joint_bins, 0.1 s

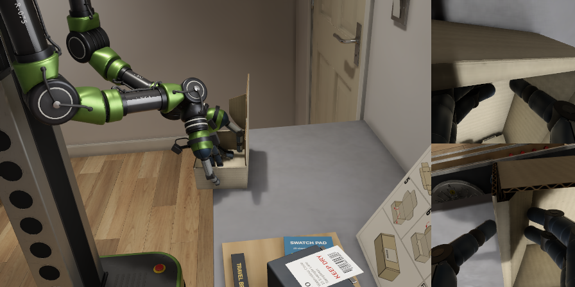R joints -31 -5 86 -37 -95 -47, 419 -107 819, 25 3 -97, 8 99 6, 30, tips 0 -15 145, 12 34 147, -12 31 147. L joints -31 -11 79 -89 -23 -74, 477 55 806, 48 -14 -87, 88 1 48, 14, tips 0 16 146, 12 -15 146, -12 -16 147. Torso joints 763. Base. Camera 454 -1041 1423, -3 88 -47, 100 -2 -9

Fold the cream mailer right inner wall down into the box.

129 128 130 128 127 127 49 128 129 128 128 129 127 128 128 128 128 128 128 128 128 128 62 128 128 128 128 128 128 128 128 128 128 128 128 128
